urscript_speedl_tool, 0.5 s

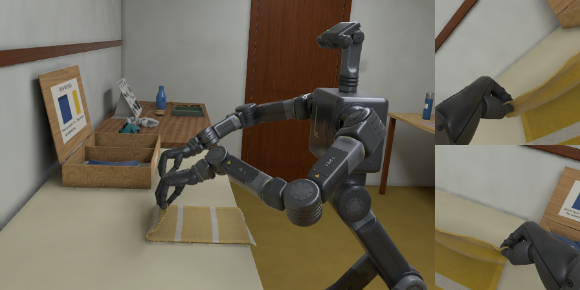R -166 507 1530, -27 86 -43, -95 -32 -6, 0, tips 16 43 124, 23 53 126, 5 48 126, -13 47 122, -28 49 109. L -139 511 1279, -34 94 -6, 94 35 6, 0, tips 14 -40 125, 21 -54 126, 5 -51 126, -13 -47 122, -28 -49 109. Base. Camera 1447, 1 24 97, 100 -5 0

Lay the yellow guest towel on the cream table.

speedl(in_tool([-0.001, -0.071, 0.003, -0.20, 0.00, -0.09]), a=5) # right
rq_move(253) # right
set_thumb([0.000, 0.000, 0.000]) # right
set_index([0.000, 0.000, 0.000]) # right
set_middle([0.000, 0.000, 0.000]) # right
set_ring([0.000, 0.000, 0.000]) # right
set_little([0.000, 0.000, 0.000]) # right
speedl(in_tool([0.000, 0.063, 0.001, 0.20, 0.00, -0.01]), a=5) # left
rq_move(254) # left
set_thumb([0.000, 0.000, 0.000]) # left
set_index([0.000, 0.000, 0.000]) # left
set_middle([0.000, 0.000, 0.000]) # left
set_ring([0.000, 0.000, 0.000]) # left
set_little([0.000, 0.000, 0.000]) # left
set_base([0.000, 0.000, 0.000])
